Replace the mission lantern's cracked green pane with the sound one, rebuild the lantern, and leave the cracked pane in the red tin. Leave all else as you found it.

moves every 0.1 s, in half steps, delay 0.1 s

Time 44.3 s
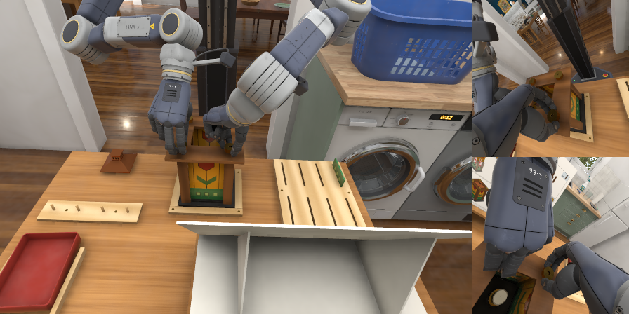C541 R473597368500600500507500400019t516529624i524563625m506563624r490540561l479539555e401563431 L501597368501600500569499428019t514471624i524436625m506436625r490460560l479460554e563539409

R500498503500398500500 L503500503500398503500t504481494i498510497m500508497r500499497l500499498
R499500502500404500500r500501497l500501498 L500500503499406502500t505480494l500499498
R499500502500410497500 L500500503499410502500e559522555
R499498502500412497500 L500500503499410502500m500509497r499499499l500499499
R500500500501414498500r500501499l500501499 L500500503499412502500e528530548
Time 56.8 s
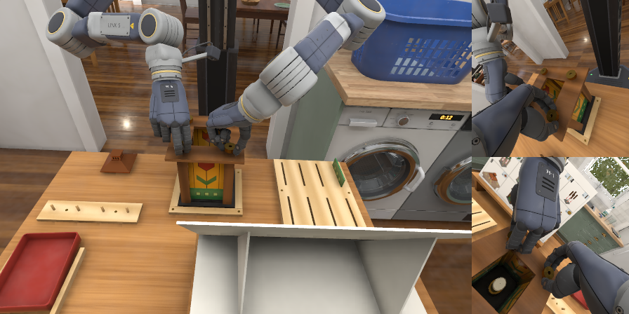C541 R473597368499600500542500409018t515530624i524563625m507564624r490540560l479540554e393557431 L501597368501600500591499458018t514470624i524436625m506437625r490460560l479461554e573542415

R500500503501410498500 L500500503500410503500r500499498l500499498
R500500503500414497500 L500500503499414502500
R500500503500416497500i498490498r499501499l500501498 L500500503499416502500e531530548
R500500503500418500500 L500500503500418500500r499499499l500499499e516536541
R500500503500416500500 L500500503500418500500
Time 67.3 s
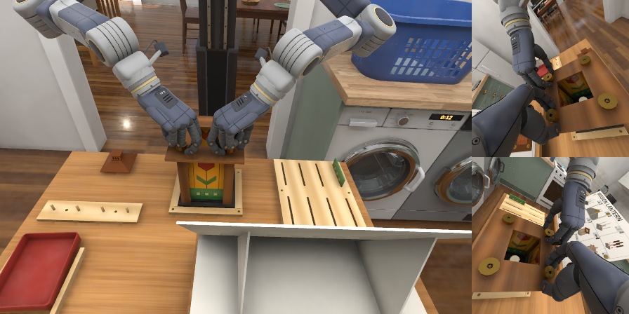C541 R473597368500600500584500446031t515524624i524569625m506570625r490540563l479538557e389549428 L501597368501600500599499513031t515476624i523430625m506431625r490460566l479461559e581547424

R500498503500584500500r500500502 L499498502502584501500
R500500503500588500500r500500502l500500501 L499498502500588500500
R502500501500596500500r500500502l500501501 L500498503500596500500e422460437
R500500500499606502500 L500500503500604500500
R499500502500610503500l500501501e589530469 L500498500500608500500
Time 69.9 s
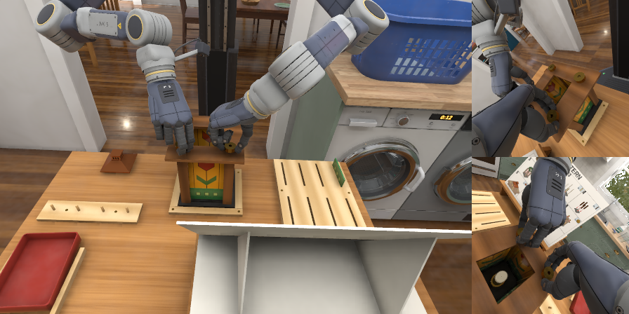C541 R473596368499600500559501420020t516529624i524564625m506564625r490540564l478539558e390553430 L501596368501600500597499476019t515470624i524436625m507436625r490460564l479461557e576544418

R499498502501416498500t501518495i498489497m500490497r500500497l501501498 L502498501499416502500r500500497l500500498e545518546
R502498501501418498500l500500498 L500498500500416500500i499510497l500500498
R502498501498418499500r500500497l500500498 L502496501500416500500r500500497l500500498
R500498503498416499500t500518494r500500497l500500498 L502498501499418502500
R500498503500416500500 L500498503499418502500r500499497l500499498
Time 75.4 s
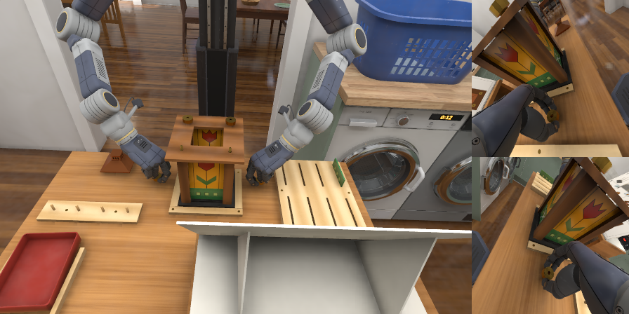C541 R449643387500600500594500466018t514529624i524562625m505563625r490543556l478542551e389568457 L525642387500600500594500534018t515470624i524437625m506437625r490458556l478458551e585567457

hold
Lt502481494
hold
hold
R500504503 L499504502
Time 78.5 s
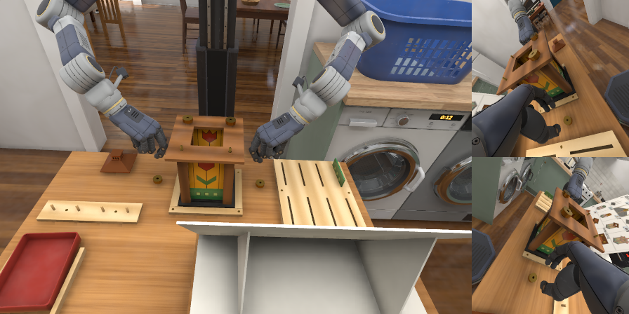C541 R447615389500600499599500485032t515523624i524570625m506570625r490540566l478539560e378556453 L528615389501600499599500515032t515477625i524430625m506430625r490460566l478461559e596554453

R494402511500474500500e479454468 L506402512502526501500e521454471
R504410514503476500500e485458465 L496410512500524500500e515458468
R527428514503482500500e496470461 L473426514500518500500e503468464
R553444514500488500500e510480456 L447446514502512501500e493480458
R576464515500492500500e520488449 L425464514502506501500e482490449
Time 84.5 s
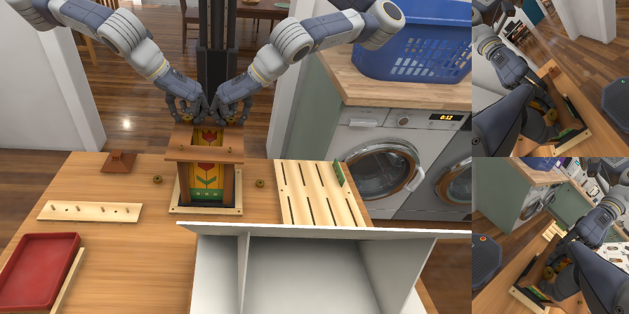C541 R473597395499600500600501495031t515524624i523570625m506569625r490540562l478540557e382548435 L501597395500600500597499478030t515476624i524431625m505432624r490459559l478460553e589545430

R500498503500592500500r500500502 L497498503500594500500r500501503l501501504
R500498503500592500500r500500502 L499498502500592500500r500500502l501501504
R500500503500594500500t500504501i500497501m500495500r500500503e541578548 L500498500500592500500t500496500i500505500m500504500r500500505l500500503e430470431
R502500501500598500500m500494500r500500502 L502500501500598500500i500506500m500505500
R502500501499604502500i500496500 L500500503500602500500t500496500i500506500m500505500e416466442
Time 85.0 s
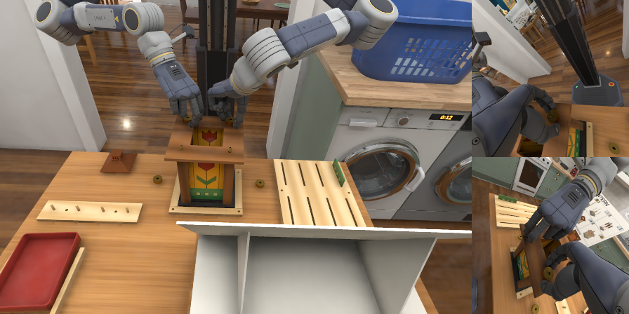C541 R473597395501600500558500418026t515526625i523568626m506566626r490540566l479539560e389565449 L501597395500600500541500409025t515474624i524434626m506434625r490460565l478461559e571539412

R502500501499608502500t500502500i500494500m500496500 L500498503500606500500t500496500i500504500m500504500
R500500503500574503500t500506498i500497499m500498499 L502498501498574499500t500499500i500502500m500501500
R499502504500490503500t501514496i500495498m500496497r500500497l500501498 L502500501500488497500t501492498i499506498m500504498r500500499l501500499e504498501
R500504503500420503500t502520494i499493497m500492496l501500497 L502500501500418500500t501484495i498509497m500507497r500500497l501500497
R497502503500396503500t502521493i499493497m500491496r500500497l501500497e399420473 L502500501500396500500t502480493i498511496m500509496e580532547
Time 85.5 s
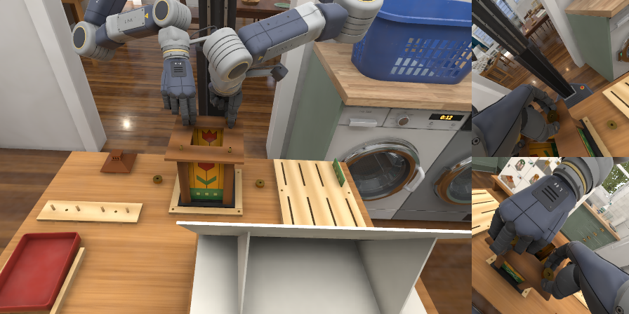C541 R474597395500600500538500407020t516528624i524562624m506563624r490540564l479539558e395571451 L501597396500600500521500402020t515471624i524437625m506436625r490460565l479461558e566536409

R497502503502396501500i499493498r500500497l501501497 L500500500500396500500m500509496r500500497
R499502502502400501500t500519494m499490497r500500497l501500497 L499498502499400502500t503481494i498511497m500510496r500500497l500500498e576528561
R499502502500402500500i499492498r500500497l500500498 L500498503499404502500l501500498
R499502502501406498500r500501497l500500498e488436444 L502498501499406502500r499500497l501499498
R498502499501408498500 L502498501500408500500r499500497l500499498
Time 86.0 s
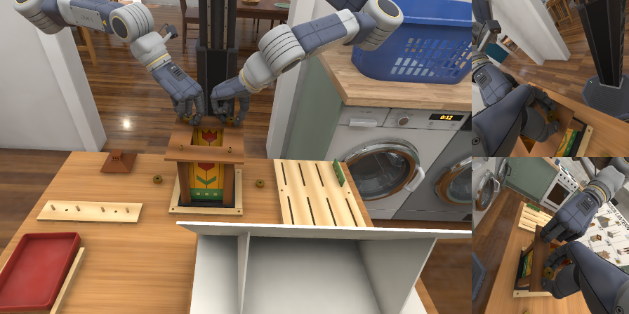C541 R473597396499600500597501476018t517529624i524563624m506563625r490540559l479539554e380547437 L501597396500600500592499461019t515471624i524437626m506437625r490460560l479460555e586544426

R500500500500408500500t499519494m500491496r500501498l500501498 L502500501500410500500e544514561
R500500500500408500500 L502500501500410500500i498511496r500499498l500500498
R500500500501408498500r500501498 L502500501500410500500
R500500500501408498500 L502500501500410500500r500499498l500499498
R500500500500406500500t498518494l500501499e571476431 L500500503500410500500
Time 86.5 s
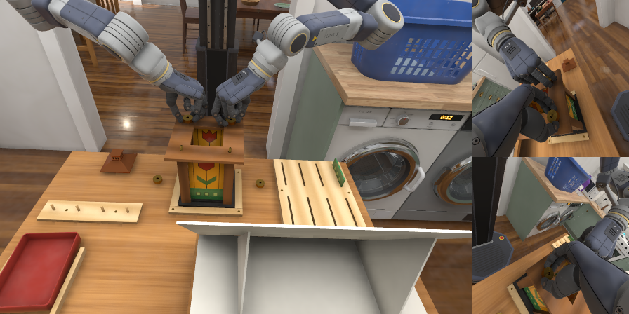C541 R473597396500600500581500559018t516530624i524563625m506563625r490542557l478540552e391542421 L501597396500600500590500544018t514471624i524438625m507437625r490459557l479459552e593550442

R502500501500402500500i498491497r499501499 L500500503498406499500e455582546
R503500500502398501500t499517495i498492498 L500500500498400499500r500499500
R502500501502394501500t499508498i499496499m500496499e595466443 L500500500500394500500t502491498i499505499m500505499
R502500501500392500500t501500500i501500500m500500501r501499500l500499501 L501498498500392500500t500499500i500499500m500499500r500500501
R503500500500418500500t500499500i501502500m500502500 L502500501500420497500t500501500i500498500m500498500r500501500
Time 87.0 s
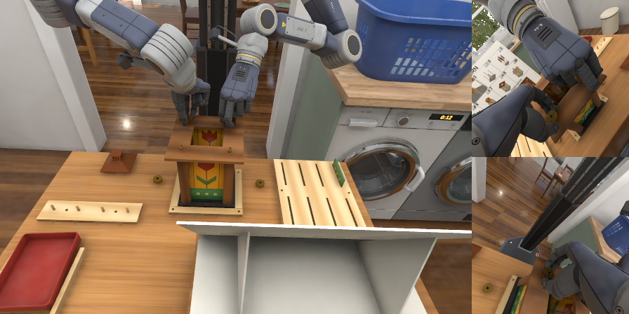C541 R473597396500600500498500600020t516529624i524563625m506564625r490542556l478541551e413534406 L501597395499600500515500599020t514473624i524438626m507437625r490458557l478459551e573573451

R502500501500462500500t500498500i500503500m500503500 L500502503500464497500t500502500i500497500m500497500
Rt499497500i500503500m500503500 Lt501503500i500496500m500496500
R500500503m500503500 L500500503m500496500
Rr500500501 L500500503501500498500
Rt499498500i500502500m500502500r500499504l501499502 Li500497500r500500503l500501501
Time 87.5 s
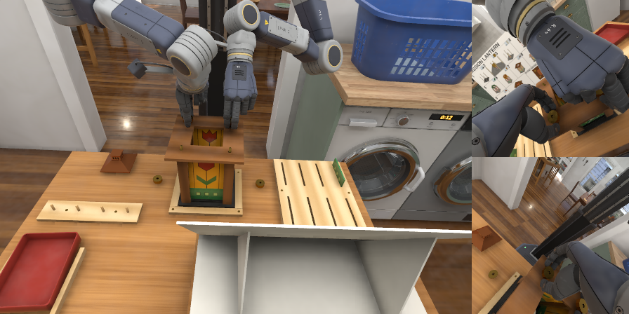C541 R473597395500600500481500598027t516526624i524567625m506568625r491541556l478540552e417533404 L501597395500600500498500600029t514476624i524433626m507431625r490459556l478459551e568576451

Rr499499503l501499505 Lm500499500r500501504l501502505
R501500506i499502500r499499506 Lr499499505l500501504
Rm501501500l500500503 Lr500500505l500501503
Rr500500504l500500503 Lr500500504l500500502
Rr500500502l500500502 Lr500501503
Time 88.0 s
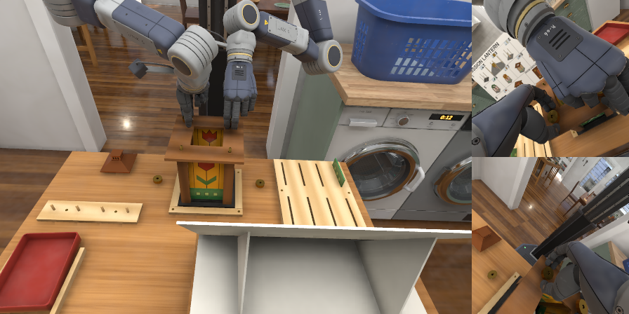C541 R473597396500600500481500598031t515524624i523570625m506570625r490540564l478539558e417533404 L501597395500600500498500600031t514476624i524430626m507430625r490459563l478461556e567576451

Rr500500502 Lt501500500r500500502l501500502
R500498503500510500500r500500502l501500501e496494499 L500498503500510500500r500500502
R500498503500552500500e464506512 L500498503500550500500l500500502e559470496
R499498502500590500500 L499500502500590500500l500500502
R497500503500604500500e418532544 L500500503500604500500
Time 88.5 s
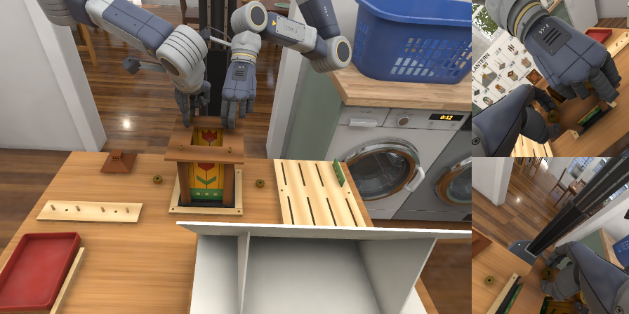C541 R474597396500600500518500598031t515524624i523570625m507570625r490540566l479539559e409536408 L501597395501600500534499594031t515476624i524430626m507430625r490460566l478461559e579569450

R497498503500602500500 L501500506500604500500
R499498502500598497500e422528558 L499500504502600501500
R499498502500594497500 L500500503502594501500
R497500503500590500500 L500500500500590503500
R499500504500590500500e445518561 L500500500500590503500
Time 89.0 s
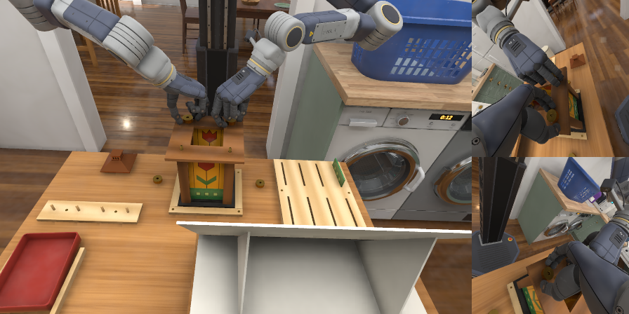C541 R473597396500600500590500544031t515524624i523570625m507570625r490540566l479539560e388543424 L501597396501600500596499528031t515476624i524430625m507430625r490460566l479461559e594545437

R500498503500590500500 L500498500499592502500
R499500504500592500500e467528563 L499498502500594500500
R500500503498594499500e486550568 L496498505502596501500
R500498503500594500500 L497498503502596501500
R500498503500594500500i500501500e523566554 L499498502500594500500i500501500
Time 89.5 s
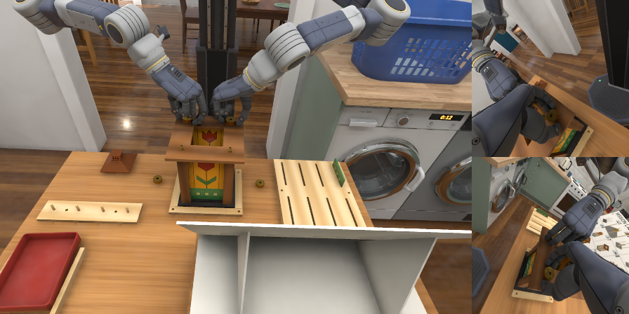C541 R473597396500600500591500458031t515524624i523570625m507570625r490540566l479539560e381553442 L501597396500600500582500442031t515476624i524430625m507430625r490460566l479461559e583540421

R502500501500596500500t500504500i500497500m500495500 L499500502500596500500t500496500i500505500m500505500
R502500501500602500500 L500500503500600500500i500505500
R500500500499606502500m500495500 L500500503498604499500t500496500i500506500m500505500e411468444
R500500500500608503500t500503500i500497500m500496500 L502500501498606499500t500496500i500504500m500504500
R499500504500558503500t500499500i500497500 L500498500t500496499i500502499m500502499
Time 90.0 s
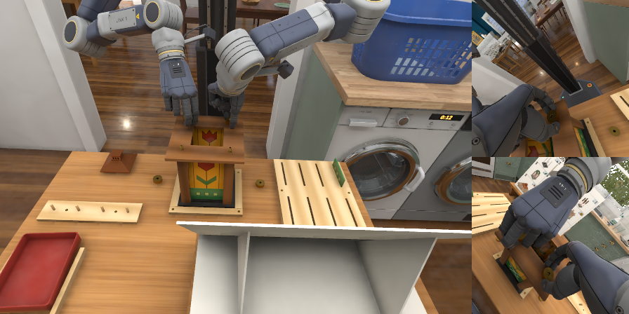C541 R474597395501600500516499401025t514526624i523566625m507564625r490540566l479539560e402575452 L501597396499600500498500400022t515473624i524436626m507436625r490460566l479461559e561533406

R501504506500470503500i500497500e467482494 L502500501501470498500t501488497i499506498m499505498r500500497l500500498e519506508
R499504504500412503500t500503499i500501500 L502500501498410499500t501481494i498510497m499508496l501500497
R498504506500396503500t501513497i500497499m499495498r500500498l500500498 L500498503500394500500t502481494i498510497m499509496r500500497e585526548
R499502507502396501500t502520495i499494498m499491496r500500497 L500498503500396500500t503480494i498511497m500510496r500500497l501499498
R501500506502400501500t502520494i499491498m499489496l500500497 L500498503499402502500r500500497l501500498
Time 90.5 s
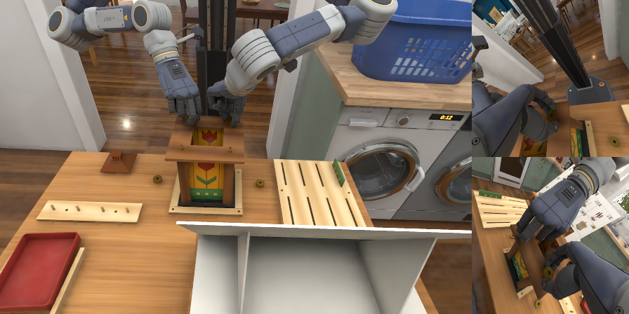C541 R473597396499600500573500432019t516530624i524564625m506564625r490540564l479539558e384560446 L501597395501600500561499421019t515470624i524437625m506436624r490460563l479460556e576538415

R502500504501402498500t501519494m500488495r500500497 L500498503499404502500r500500497l500500498e570526566
R500500503501404498500r500500497l501501498e494440441 L500498503499404502500r500500497l500500498
R500500503501406498500i499492497r500500497l501501498 L500498503499406502500
R502500504501408498500r500500497l501501498 L500500503500408500500r500499497l500499498
R502500504500408500500 L500500503500408500500e525534561
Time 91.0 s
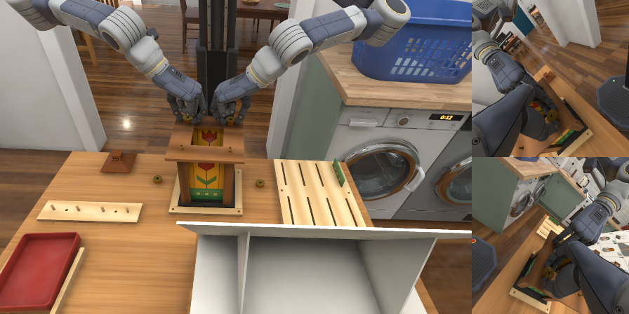C541 R473597396500600500599500516018t516530624i524563624m506563625r490540560l479540555e384545430 L501597395501600500600499499019t515470624i524437625m506437625r490460559l479460553e592543433

R500500503500408500500m500490496r500501497l500500498 L500500503500410500500e509550562
R500500503500408500500 L500500503500410500500r499499499l500499498
R502500504500408500500l500500498 L500500503500408500500
R502500504500404500500e577470436 L499500502500404500500
R499500504500398500500t500516495i499494498m500492497r500501499 L499500502498398499500t502484495i499509497m500507497r500499499
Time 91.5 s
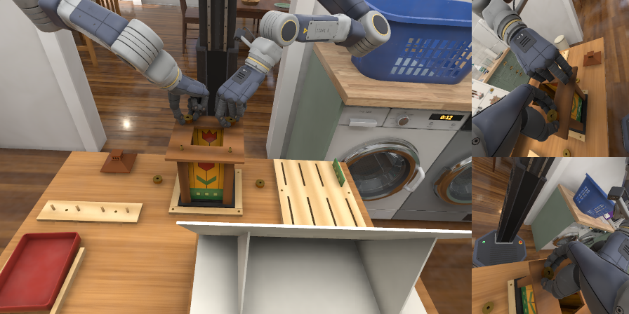C541 R473597396500600500549500587019t516529624i524563624m506562625r490541557l479540552e401539413 L501597396500600501564500577019t515471624i524437625m506437624r490458557l478458551e588561448

R499500504500394500500t500506499i500498500m500497499e587466449 L500500500498394499500t501493498i499503499m500503499r500499500
R500500503499402502500t499500500i500501500m500501500r500500501l500500501 L500500500498402499500t500500499i500499500m500499500r500501500l500500501
R500500503499476502500t500499500i500502500m500503500r500499501 L500500503500474497500t500501500i500497500m500497500r500501501
R499500502499560502500t499498500i500503500m500504500e454516522 L500502503501558496500t501501500i500496500m500496500
R497500503500598500500t499497499i500504500m500504500 L502502501500598497500t501503500i500495500m500496500
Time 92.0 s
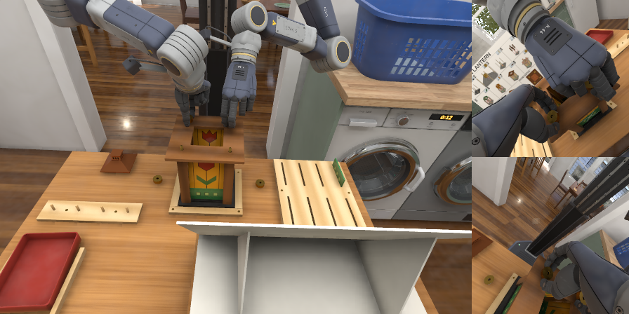C541 R474597396500600500513500599024t516526624i524565624m506565625r491541558l478540553e410535407 L501597395500600500531500595024t515474624i524435625m506434625r490459557l478458552e578570451

R499500502500604500500i500503500e416528550 L502502504501606498500
R499500502500602500500i499500500 L502502504501602498500
R499500502500596500500i500500501m500502500r500500502l500500502 L500500503502594501500i500498500m500499500r500500502l501502502
R499498502498592499500i500501500m500502500l501498503e436524564 L502500501502592501500r500500504l501502503e520428444
R497498503498590499500t500500501i500502500r499501504l501498503 L500498500500592500500l500500503
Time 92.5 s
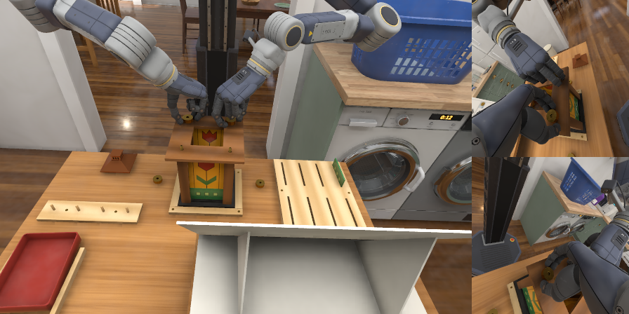C541 R474597396499600500588501547029t515524623i524568625m506569625r491540560l479540554e389543423 L501597396501600500595499532030t515476624i524430625m506431625r490459559l478460553e594547439

R497500503500590500500i500502500m500501500r500500504l501498503e450514562 L499498502500592500500r500500503l500500503
R499500504500592500500r500500504l500500502e464524564 L499498502502592501500m500499500
R500498503498594499500r500500502l500500502e483548569 L497498503502594501500r500500502
R503500503500594500500r500500502 L497498503500596500500m500498501r500500502l500500502
R502500501500594500500r500500502l500500501e519562553 L499498502500596500500r500501503
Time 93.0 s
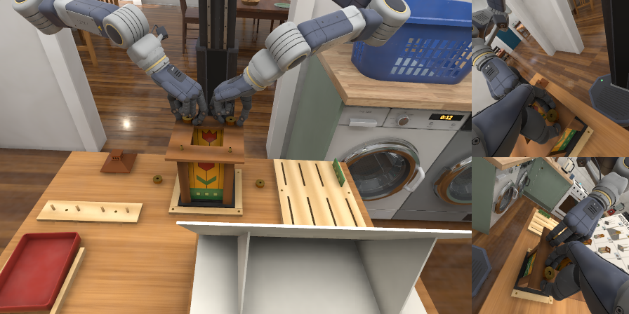C541 R473597396500600500592500461031t515524624i524570625m506570625r490541564l479538558e381553441 L501597396500600499584500446031t515476624i524430625m506430625r490459563l478460557e584540422

R500500503500596500500t500503499l500501501 L500500500501596498500t500498500i500501500r500501503l501501503
R500498503500600500500t500509498i499497499m500497499r500500499l500501500 L500500503501600498500t500492499i499504500m500504499r500500501l501501501
R499498502499604502500t501514497i499494499m500494498r500500497l501501498 L500500503500604500500t500496500i500505500m500505500r500500501l501501501e414468444
R500500500499608502500t500502501i500497501m500496501r500500501l500500501 L500500503500606500500t500497500i500505500m500505500
R502500501500592503500t500496501i501499501m500497501 L500498503500590500500t499503500i500505500m500504500
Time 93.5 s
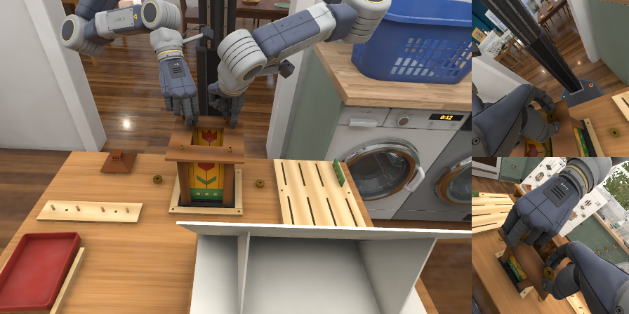C541 R473597395501600500520499402023t514528624i523565625m506565624r490540564l479539558e401574452 L501597396500600500502500400024t516473624i524435625m506434625r490460566l479461559e562533406

R502502504500550503500i501497500m500497501 L502500501498548499500t499498499i500501499m500501499
Rt502507498i500498499m500499499 Lt500489497i499504498m500503498r500500498l500499498
R499504504t502516496i499495498m499495497r500500497l500500498 Lt501485497i499506498m500505498r500500497l501500497
Rt502522493i498493497m499492496l501500497 L500498503500500500500l501500497
Rt501515496i499494499m500493498 L500498503i499507499m500506498r500500497l501500497
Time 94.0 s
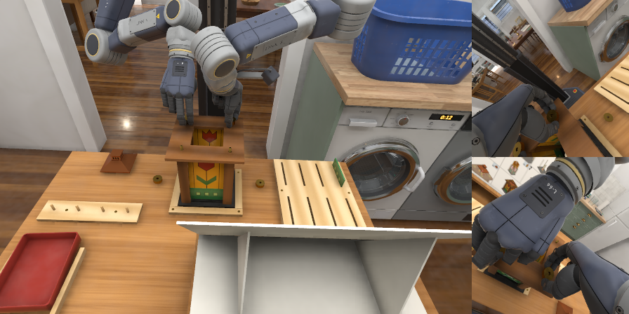C541 R474597396501600499498499400020t515529624i523563624m506564624r490541564l479539558e408578453 L501597395500600500481500402020t515471624i524436625m506436625r490460563l479461557e557532404

Rt501512497i499495499m500494498r500500497l501501497 Lt502486496i499508498m500507498r500500497
R499500502502482501500 L500500503500482500500t502485496l500500498e509498502
R499500502502440501500t501514496i499494498m500493497r500500497l500500498e434468496 L500500503500440500500t502484496i499508498m500508498r500500497l500500498
R500500503500406500500t500517495i499493498m500492497r500500497l500500498 L500500503500406500500t502484495m499508497l500500498
R499502504500396500500t500519494i499492498m500492497l500500498 L500500503500396500500t502482494i498509497m499509496r500499497l500499498e583530546
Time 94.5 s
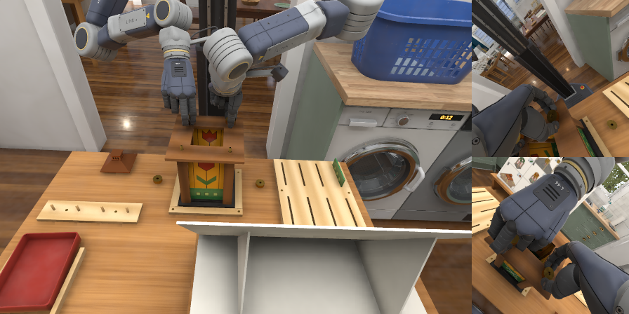C541 R474597396500600500538500407020t516529624i523563625m506564624r491540560l479540554e396571451 L501597395500600500521500402019t515471624i524437625m506437625r490460559l479461553e566535408

R499502504500396500500t499519494r499501497l500501498 L502500501500396500500t503480493i498510497m499509496
R499502504501400498500l500501498 L502500501500400500500l500499499e579526561
R499502502501404498500 L502500501499404502500r500499499l500499499
R499502502501404498500m500491497r500501499l500501499e485434439 L500500503499406502500e564520567
R500502500500404500500 L500500503500406500500
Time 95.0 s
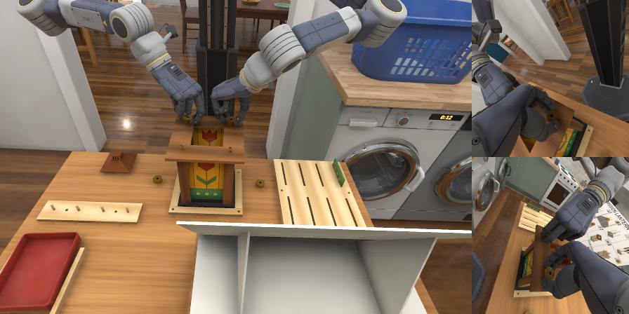C541 R473597396499600500597501477019t515530624i523563625m506565624r490541557l478541552e380549437 L501597396500600500592500461018t515470624i523437625m505437625r490459557l478459551e587541425

R500500500501406498500 L502500501500408500500t502480494r499499499l500499499
R500500500501408498500r500501499 L500502503500410500500e527534565
R502502501501408498500 L500502503500410500500e511548563
R502502501500408500500 L500500503500408500500
R504500501500408500500 L499502502500408500500
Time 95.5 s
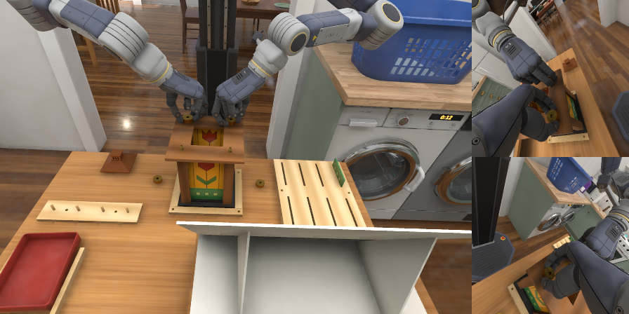C541 R473597396500600500580500560019t515530624i523563625m506565624r490543556l478542551e392542420 L501597396500600500589500546018t515470624i523437625m505437625r490458556l478458551e593551442

R503502503500404500500e578472435 L499502502500406500500
R503502503500398500500t499516495i499493498m499492498 L500500500500400500500t502482494i499509497m500508497r500499500
R503502503500394500500t499508498i500497499m500497499e591466445 L500500500500394497500t501492498i500504499m500504499
R503502503502394501500t499500500i500501500m500501500 L500500500500394497500t501500500i500499500m500499500r500501500
R505500504502456501500t500499500i500502500m501502500 L502500501498456499500t500501500i500498500m500498500r500501500
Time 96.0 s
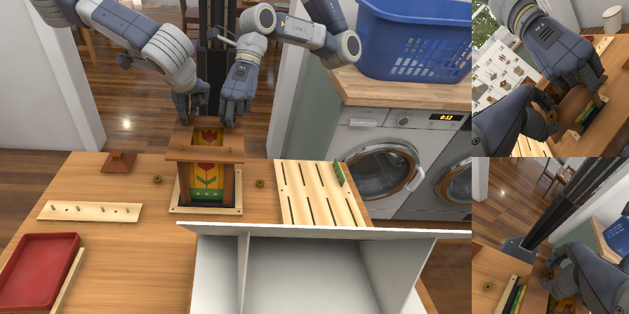C541 R473597396500600500496500600021t516528624i524563625m506565624r490543556l478542551e413534405 L501597395499600500513500599021t514473624i524437625m505437625r490458556l478458551e573573451

R502502504500544500500t499498500i500503500m500503500e470512515 L502502501500546497500t501501500i499496500m500496500
R502502504500592500500t499497500i500503500m500503500 L502504504501594496500t501502500i500495500m500496500
R499500504500604500500m500502500e419534550 L501504506501604498500t500502499
R499498504500600500500 L502502504503602500500m500498500
R499498502500594500500e427526559 L502498501501596498500t500501500i500498500r500501502l500500502e551408446
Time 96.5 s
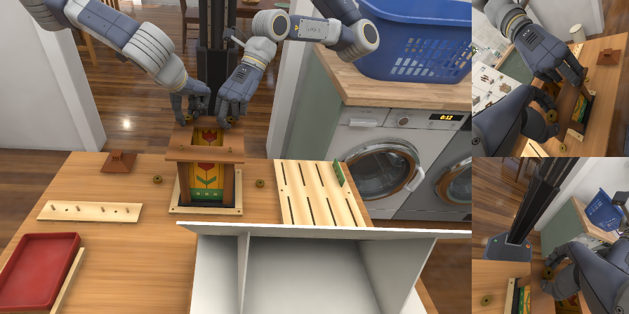C541 R474597396500600500564500577028t515525624i524567625m507568625r490543556l478542551e397541416 L501597396501600500576499565029t515476624i524432625m505432625r490458556l478458550e591556445

R499498502498592499500i500501500m500501500r500498502l500499502 L500498500500592500500m500499500r500502503l500500503
R497498503498590499500r500497503l500499504e440520565 L500500500502592501500m501499500r500501505l500501503
R499498504501590498500t500499500i500502500r500499506l500499503 L499498502502592501500l501502505
R499500504501592498500r500500504l501498503e466534568 L499498502502594501500l501501503
R500500503500592500500m500501500r500500503l501498503e480548569 L499498502502594501500r500500502
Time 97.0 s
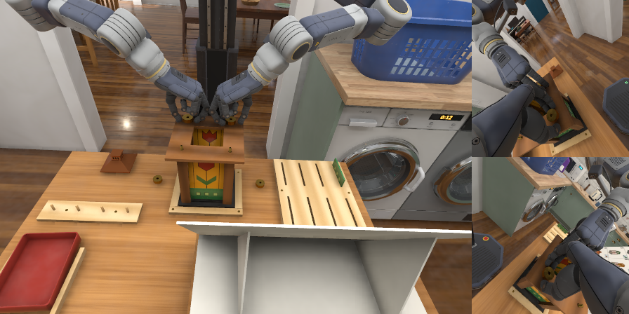C541 R473597396500600500600500500029t515524624i524569625m507568624r490541561l478540555e382548434 L501597395501600500599499483030t515476624i524430625m506432625r490460562l478460556e591542429

R503500503500594500500m499502501r500500502 L496498505502596501500m500498500r500500502l500500502
R500500503500594500500r500500502 L499498502500596500500r500500502
R500498503500596500500t500504500i500496500m500496500r500500503l500501503e537572553 L499498502500596500500t500495500i500504500m500504500r500500503l500501503
R502498501499600502500m500495500 L499500502500598500500r500500503
R502500501499604502500t500504500m500495500 L500500503500602500500t500495500i500504500e411470441
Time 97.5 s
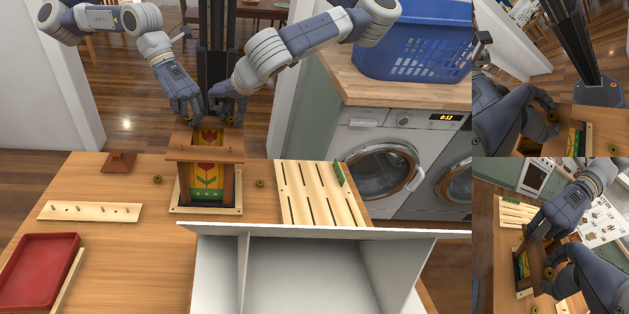C541 R474597396501600500560500420025t515526624i524567625m506567625r490540565l479539559e389566450 L501597395500600500545500411025t515473624i524433625m506433625r490460565l478461559e572537412

R500500503500606503500t500499500i500496500m500496500 L500500503500606500500t500496500i500504500m500504500
R499500504500588503500 L502498501498586499500t500495499i500501500m500501500e429470464
R499504504500508503500t501506499i499499500m500498499l500500499 L502500501498506499500t501487496i499505498m500504498r500500497l501500498
R499504504500428503500t501514497i499497499m500494498r500500498l500500498 L500500503498428499500t501480493i499509497m500507497
R498504506500398503500t502521494i499493498m500491496r500500497l501500497e398428474 L500500503500398500500t502483494r500500497l501500497e579528543
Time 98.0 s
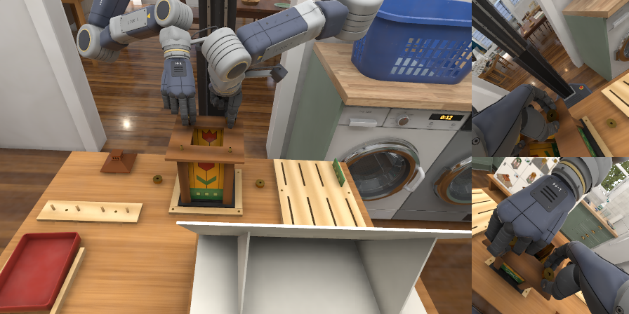C541 R474597396501600500534499406021t516528624i523563625m506564625r490540565l478539559e398573453 L501597395500600499518499402020t515470624i524435625m506435625r490460564l479461558e565535408

R499504504500394503500t500521493r500500497 L500498503500396500500t502482494m499508497r500500497
R499502504502398501500i499492498m500490496r500500497l501501497 L500498503500400500500r500500497l501500498e578528560
R500502503503402500500r500500497e454416442 L500498503500404503500r500500497l501500498
R499502502503404500500m499489496r500500497l500500498 L500498503499406502500r500500497l500500498
R499502502500406500500i499492497r500500497l500500498 L500498503499406502500e558514565
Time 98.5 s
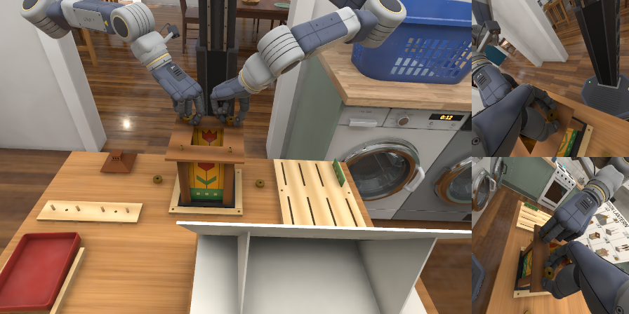C541 R473597396499600500596501473019t516530624i524562625m506564625r490540560l479540555e381550439 L501597395501600500590499457019t515470624i524436625m505436624r490460560l479461555e586542424

R499502502500406500500 L500500503500406500500r500499497l500500498
R502500501501406498500r500501497l500501498 L500500503500408500500e531530564
R502500501501406498500 L499500502500410500500e514550565
R502500501500406500500 L499500502500410500500i498509497r500499499l500499499
R502502501502408501500t498520494r499501499l500501498 L499500502500408500500
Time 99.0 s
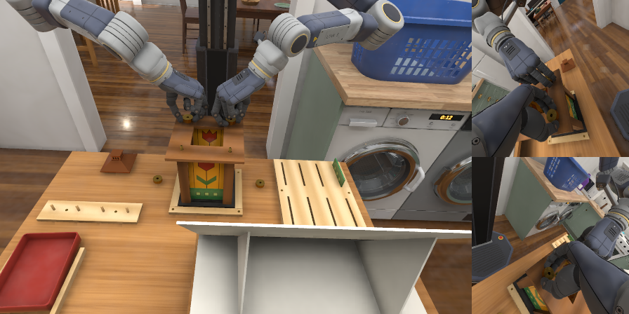C541 R473597396500600499582501558018t517529624i524562624m505563625r490541557l479541552e391543421 L501597396501600500590499543019t515470624i524436625m505436624r490459557l479460552e593551442

R502502501502404501500e577472433 L499500502500406500500
R500500503500398500500 L499500502498400499500r499499499l500499499e431592542
R502500504500394500500t499510497i499496499m500496498l500500501 L498500499498394499500t501491498i499504499m500504499r500499500
R503502503502392501500t500500499i500500501m500499500r501500500e594470453 L498498499500392500500t500499500i500499500m500499500r500501500l500501500
R503500503502414501500t500499500i500502500m500502500 L500498500500416497500t500501500i500498500m500498500r500501501l500501501
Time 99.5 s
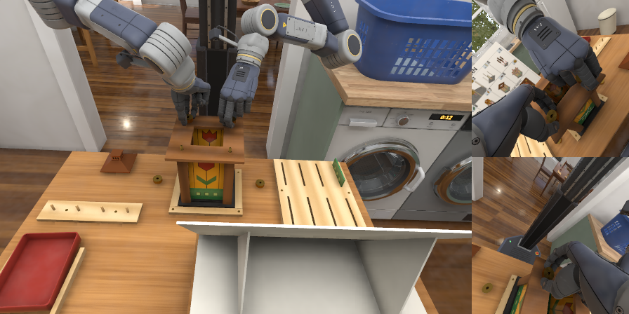C541 R473597396500600499500501600020t518528624i524563625m505563624r490542556l478542552e412535406 L501597395499600500516500599021t514473624i523437624m505437624r490458557l478459551e573573452

R502500501502458501500t499498500i500503500m500503500 L502502501500460497500t501501499i500496500m500496500
R500500503t499497500i500503499m500505500 Lt501501499
L502502504
Ri500502500m500503500r500499501l500499501 L501502506501500498500t501499500
Rt499499500i500502500r499500503l500500502
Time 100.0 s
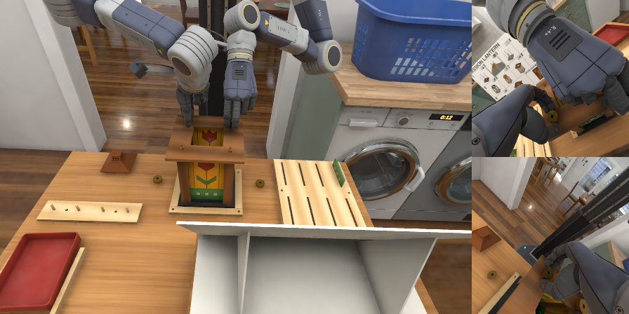C541 R474597396500600500481500598028t517524624i524567624m505568625r491541557l478542552e417533404 L501597395499600499499501600027t514475624i523433624m505433624r490459557l478460552e567576452

R499498502500524500500i500502501m501502501r499499504l501498505 L500500503501524498500
R499500502500568500500i500502501r500499507l500499503e450516521 L499500502501570498500e576458492
R500500503500598500500t499500501r500499505l500500503 L499500502500598500500t500501500i500499500m500499500r500500502l501500502
R500498503500606500500r500500504l501499503e414530549 L502500504500604500500
R499498502498602499500t499500500 L501500506500602500500
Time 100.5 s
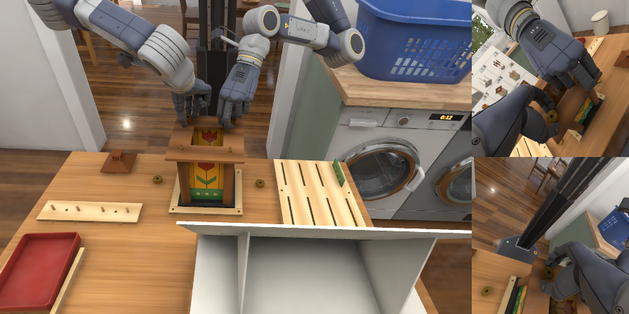C541 R474597396499600500545500589031t516524625i524569625m506570625r490540564l478540557e402539412 L501597395501600500559499581028t515475624i523432625m505432624r490459559l478460554e586563449

R497498503498594499500l501499502 L500498503502598501500r500500502l500500502
R497498503501592498500r500500501e434526563 L500498500502592501500i500499501m501499501r500501503
R499500502501590498500 L500498500500590503500e505442445
R499500502500590500500 L500498500500590503500t500501500r500500502l500500502
R499498504500590500500 L499498502500592503500r500500502
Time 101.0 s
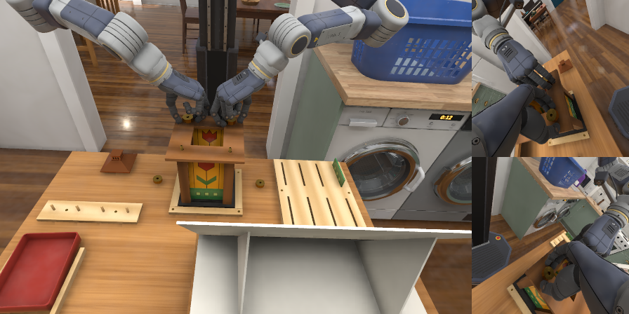C541 R473597396500600500598500521031t515524624i524569625m506570625r490540566l479539559e385546429 L501597395501600500600499505030t515475624i523431625m506431625r490460562l478460556e593544434

R499500504500590500500i500501500 L499498502500592500500r500500502
R502500504500590500500 L495498503500592500500m500498500
R500500503500590500500 L499500502500590500500m500499500r500500502l501501502e438476430
R500500503500590500500t500502500i500497500m500497500 L499500502500590500500t500499501i500503500m500503500r500500502
R500500503499594502500t500504500i500495500m500495500 L499498502500596500500t500496501i500505500m500505500
